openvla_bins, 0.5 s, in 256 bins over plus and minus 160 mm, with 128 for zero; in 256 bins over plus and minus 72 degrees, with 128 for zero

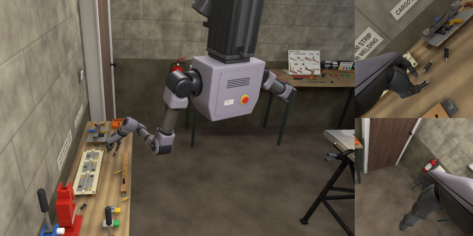R 349 -223 1923, -5 88 46, -46 -43 77, 96, tips 15 -12 123, 26 105 124, 5 106 125, -16 106 122, -40 102 103. L -396 194 1724, -7 89 46, 100 8 1, 11, tips 15 -28 124, 22 -64 126, 5 -44 74, -11 -40 66, -27 -38 60. Base. Camera 1892, 5 -88 -46

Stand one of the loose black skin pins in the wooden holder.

128 128 128 128 128 128 255 128 128 128 128 128 128 128 128 128 128 128 128 128 128 128 129 129 131 104 108 120 29 128 128 128 128 128 128 128 128 128 128 128 128 128 128 128 128 128 128
